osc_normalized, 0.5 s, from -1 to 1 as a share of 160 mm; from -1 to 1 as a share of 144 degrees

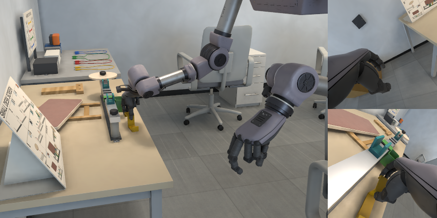R 433 -440 800, 0 0 -100, -2 -100 0, 44, tips 15 16 124, 23 76 125, 5 75 125, -11 40 64, -27 37 58. L 390 330 931, 0 0 -100, -100 0 0, 47, tips 15 -16 125, 23 -77 126, 5 -78 126, -11 -40 66, -27 -38 59. Base. Camera 868 922 1336, -38 -86 -34, -91 41 -1

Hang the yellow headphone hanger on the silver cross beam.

[-0.001, 0.003, 0.321, 0.000, 0.000, 0.000, 0.40, 0.004, 0.019, -0.006, -0.003, -0.027, -0.005, 0.000, -0.020, -0.005, 0.000, 0.000, -0.021, 0.000, 0.000, -0.015, 0.000, 0.000, 0.000, 0.000, 0.000, 0.000, 0.03, 0.000, 0.000, 0.000, 0.000, 0.000, 0.000, 0.000, 0.000, 0.000, 0.000, 0.000, 0.000, 0.000, 0.000, 0.000, 0.000, 0.000, 0.000]
